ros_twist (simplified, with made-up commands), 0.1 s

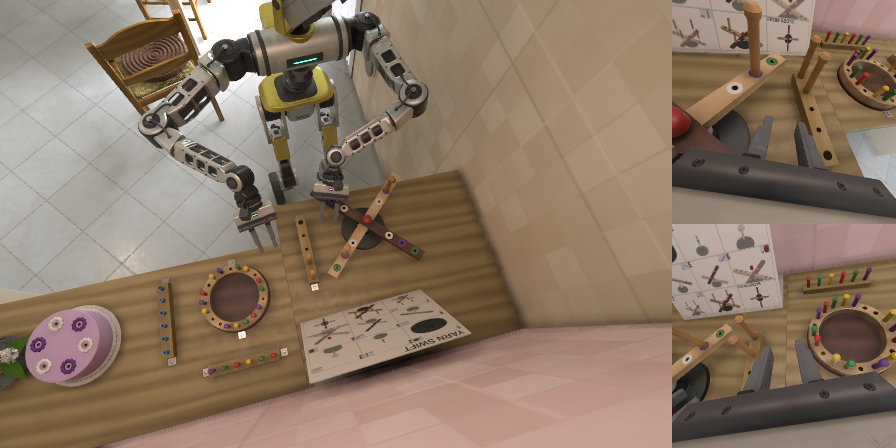R 608 -272 172, 77 7 -63, 9 -100 0, 31. L 563 -68 100, 72 -32 -61, -41 -91 0, 31. Base. Camera 895 -214 1094, -29 16 -94, 32 94 6

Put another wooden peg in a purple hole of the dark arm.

right_twist: {linear: {x: 0.008, y: -0.005, z: 0.004}, angular: {x: 0.01, y: 0.00, z: -0.09}}
right_gripper: {position: 0.031}
left_twist: {linear: {x: 0.139, y: -0.172, z: -0.024}, angular: {x: -0.01, y: -0.02, z: -0.36}}
left_gripper: {position: 0.031}
cmd_vel: {linear: {x: 0.000, y: 0.000}, angular: {z: 0.00}}
